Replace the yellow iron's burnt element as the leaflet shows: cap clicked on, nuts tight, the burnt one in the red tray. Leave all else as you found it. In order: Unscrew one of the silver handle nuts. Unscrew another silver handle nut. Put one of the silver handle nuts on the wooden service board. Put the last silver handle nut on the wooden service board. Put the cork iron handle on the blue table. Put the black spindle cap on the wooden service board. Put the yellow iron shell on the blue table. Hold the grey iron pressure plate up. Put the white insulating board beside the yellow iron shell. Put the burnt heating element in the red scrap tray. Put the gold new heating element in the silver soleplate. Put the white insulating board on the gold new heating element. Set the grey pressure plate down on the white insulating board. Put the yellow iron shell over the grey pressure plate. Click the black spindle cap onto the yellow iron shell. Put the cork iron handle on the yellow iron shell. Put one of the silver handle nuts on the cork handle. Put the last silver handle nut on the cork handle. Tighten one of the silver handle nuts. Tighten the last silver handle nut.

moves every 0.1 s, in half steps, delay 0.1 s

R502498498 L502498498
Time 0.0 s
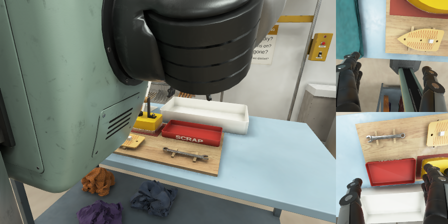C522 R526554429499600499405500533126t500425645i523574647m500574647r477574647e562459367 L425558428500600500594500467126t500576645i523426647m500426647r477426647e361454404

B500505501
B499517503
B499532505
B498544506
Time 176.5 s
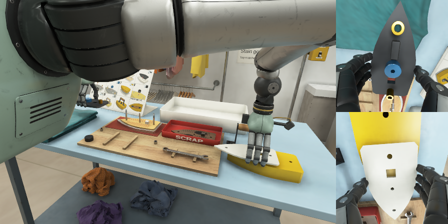C522 R582595397499600497469497405098t500441645i523556647m500557647r477555647e569492333 L407579482501600496531504595089t500556645i523453646m500449646r477448647e356480436

R496464497
R496450497
R499448498
R499454498
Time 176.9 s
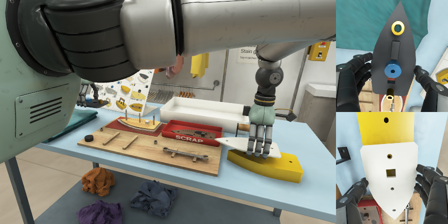C522 R582586397499600498469498405098t500441645i523556647m500557647r477555647e569491330 L407579482501600496531504595089t500556645i523453646m500449646r477448647e356480436

R498468496
R496484497
hold
hold
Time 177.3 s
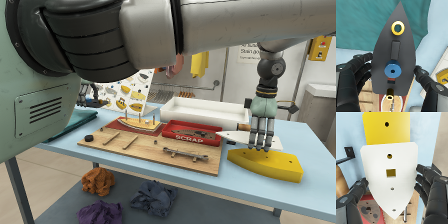C522 R582581397499600498469498405098t500441645i523556647m500557647r477555647e569489329 L407579482501600496531504595089t500556645i523453646m500449646r477448647e356480436

hold
R482496509
R462496522
R441496534
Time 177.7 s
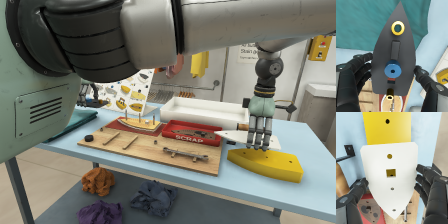C522 R581581398499600498469497405098t500441645i523556647m500557647r477555647e569489330 L407578482501600496531504595089t500556645i523453646m500449646r477448647e356480436

R428498543
R418498551
R413498553
R411496554
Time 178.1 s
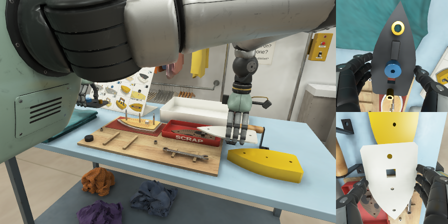C522 R564581409500600497469497405098t500441645i523556647m500557647r477555647e567487339 L407579482501600496531504595089t500556645i523453646m500449646r477448647e356480436

R413496553
R411498554e470490574
R411498554e466488574
R411496554
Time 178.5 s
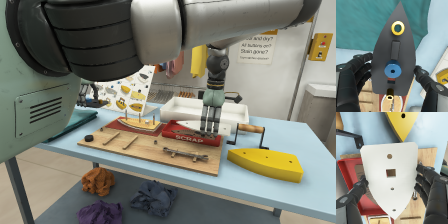C522 R545581421500600497469497405098t500441645i523556647m500557647r477555647e562485353 L407579482501600496531504595089t500556645i523453646m500449646r477448647e356480436

R413496553
R411498554
R413498553
R413498553e437490575
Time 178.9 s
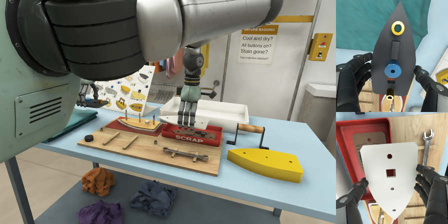C522 R525581433499600497469497405098t500441645i523556647m500557647r477555647e553485368 L407579482501600496531504595089t500556645i523453646m500449646r477448647e356480436

R412496556e429480572
R414496555e427490568
R413496553
R413498553
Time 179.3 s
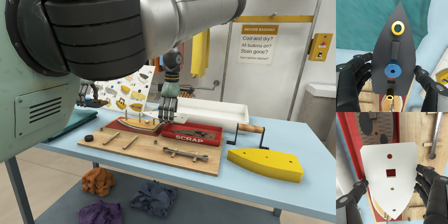C522 R509581443499600497469497405098t500441645i523556647m500557647r477555647e539482382 L407579482501600496531504595089t500556645i523453646m500449646r477448647e356480436

R414498552
R420498550
R427496546
R438496536
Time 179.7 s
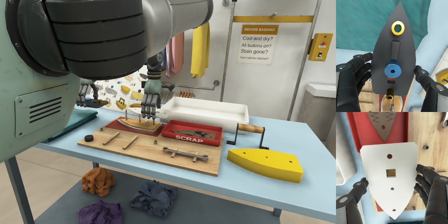C522 R488581456499600496469496405098t500441645i523556647m500557647r477555647e522484394 L407579482501600496531504595089t500556645i523453646m500449646r477448647e356480436

R449498528
R467502519
R479504511
R490502503
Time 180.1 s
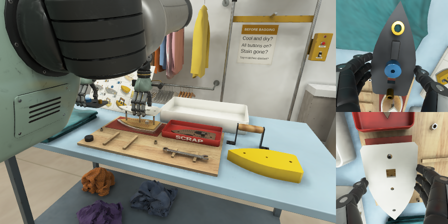C522 R478582463499600497469497405098t500441645i523556647m500557647r477555647e509486400 L407579482501600496531504595089t500556645i523453646m500449646r477448647e356480436

hold
hold
hold
hold
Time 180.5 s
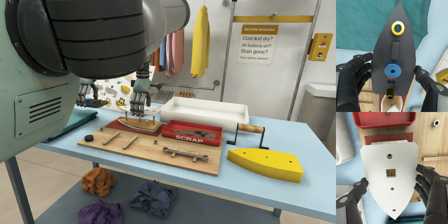C522 R477582463499600497469497405098t500441645i523556647m500557647r477555647e507487400 L407579482501600496531504595089t500556645i523453646m500449646r477448647e356480436

Lt500460495m500522499
R502498495
R504498494
hold
R504498496
hold
